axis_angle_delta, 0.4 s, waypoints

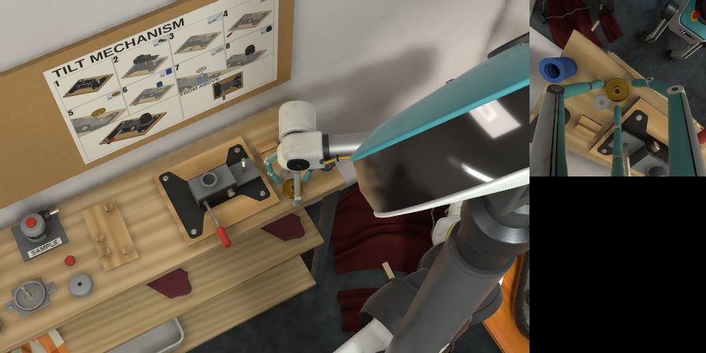R 501 -289 18, -1 0 -100, 4 100 0, 62, tips 0 -37 200, 32 18 200, -32 19 199. Base. Camera -82 255 1610, 36 -28 -89, -62 -79 0

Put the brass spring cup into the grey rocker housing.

position: 0.0 0.0 -0.6; rotation: -0.30 -0.92 0.24 0.1; gripper: 6.1; thumb: 0.0 0.1 0.0; index: -0.1 -0.1 0.0; middle: 0.1 0.0 0.0
base: 0.0 0.0 0.0
